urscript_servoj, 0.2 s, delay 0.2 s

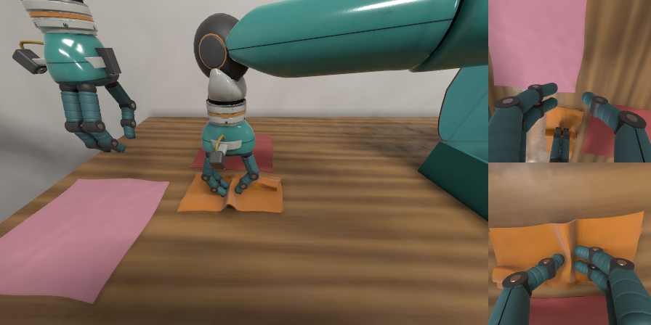R joints 79 22 -74 80 73 -83 -12, 446 27 817, 1 1 -100, 8 100 1, 13, tips 0 -16 145, 12 14 146, -12 13 146. L joints 92 65 -88 102 -85 75 55, 462 222 924, 0 0 -100, 100 0 0, 33, tips 0 25 145, 12 -24 146, -12 -24 146. Torso joints 482. Base. Head 0 35. Camera 196 0 1055, 82 0 -57, 0 -100 0
servoj([1.3765, 0.3768, -1.2950, 1.4032, 1.2770, -1.4543, -0.2033]) # right
rq_move(229) # right
set_thumb([0.000, -0.016, 0.145]) # right
set_index([0.012, 0.014, 0.146]) # right
set_middle([-0.012, 0.013, 0.146]) # right
servoj([1.6063, 1.1290, -1.5285, 1.7825, -1.4780, 1.3115, 0.9674]) # left
rq_move(189) # left
set_thumb([0.000, 0.025, 0.145]) # left
set_index([0.012, -0.024, 0.146]) # left
set_middle([-0.012, -0.024, 0.146]) # left
set_torso([0.482])
set_base([0.000, 0.000, 0.0000])
set_head([-0.0023, 0.6107])

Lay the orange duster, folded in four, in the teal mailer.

servoj([1.3757, 0.3760, -1.2972, 1.4007, 1.2759, -1.4547, -0.2039]) # right
rq_move(253) # right
set_thumb([0.000, -0.010, 0.145]) # right
set_index([0.012, 0.008, 0.146]) # right
set_middle([-0.012, 0.006, 0.146]) # right
set_thumb([0.000, 0.026, 0.145]) # left
set_middle([-0.012, -0.025, 0.146]) # left
